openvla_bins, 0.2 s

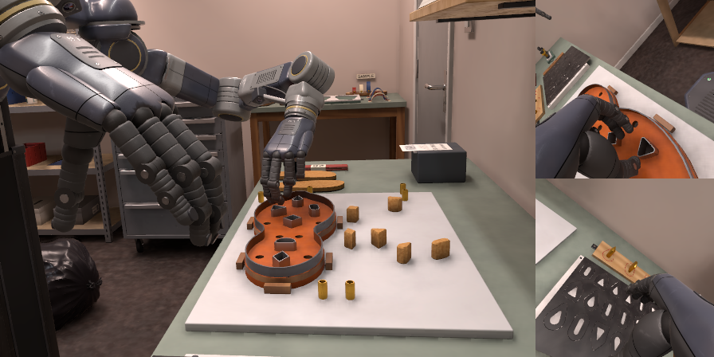R -99 29 384, 5 97 25, 98 0 -20, 96, tips 15 -12 123, 21 106 124, 4 106 125, -13 107 122, -28 104 102. L 26 28 942, 4 97 24, 46 -23 86, 31, tips 15 -24 124, 24 -70 126, 6 -70 126, -10 -40 66, -22 -39 59. Base. Camera 331, -6 -97 -24

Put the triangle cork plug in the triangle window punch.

128 128 128 128 128 128 255 128 128 128 128 128 128 128 128 128 128 128 128 128 128 128 141 129 117 125 79 114 73 128 128 128 128 128 128 128 128 128 128 128 128 128 128 128 128 128 128
